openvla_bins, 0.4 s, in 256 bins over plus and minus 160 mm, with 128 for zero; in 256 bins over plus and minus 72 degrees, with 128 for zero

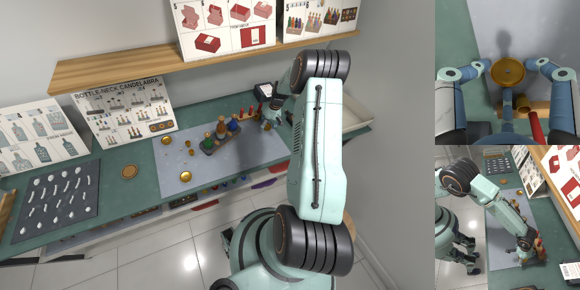R 290 -115 927, -1 54 84, -98 -19 11, 65, tips 0 -40 147, 35 20 147, -35 20 147. Base. Head -20 57. Camera 746, 0 -54 -84

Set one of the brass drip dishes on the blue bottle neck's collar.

128 130 130 128 128 128 74 128 133 128 125 126 128 132 126 128 128 128 128 128 128
